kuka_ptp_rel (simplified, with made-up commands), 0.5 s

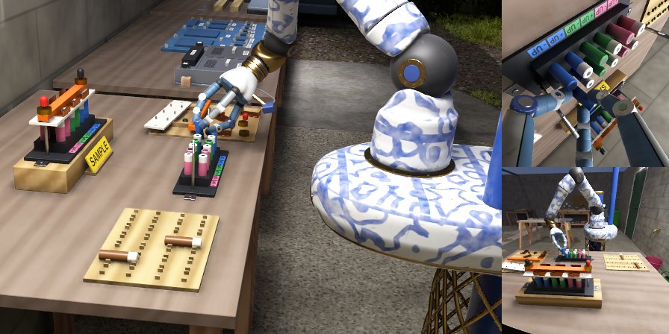R joints 30 48 -31 109 82 75 -152, 467 -240 90, 61 47 -64, 50 40 77, 22, tips 0 -28 147, 13 4 150, -14 5 150. Torso joints 591. Base. Camera 269 1100 557, 6 -92 -39, -99 -9 5

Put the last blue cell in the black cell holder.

PTP_REL {A1 0.04, A2 1.46, A3 0.93, A4 -0.95, A5 1.04, A6 -0.65, A7 -0.27}
GRIP(6.8)
